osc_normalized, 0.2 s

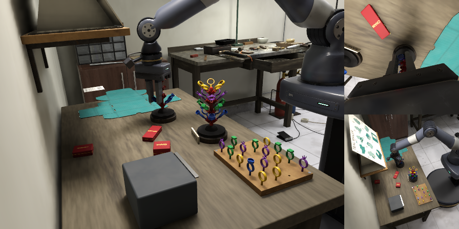R 599 -222 885, -1 -1 -100, 51 -86 0, 21. Base. Camera 918 552 1151, -41 -84 -36, -89 46 -6

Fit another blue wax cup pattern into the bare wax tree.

[-0.005, -0.004, -0.006, 0.000, 0.000, 0.000, 0.63, 0.000, 0.000, 0.000]
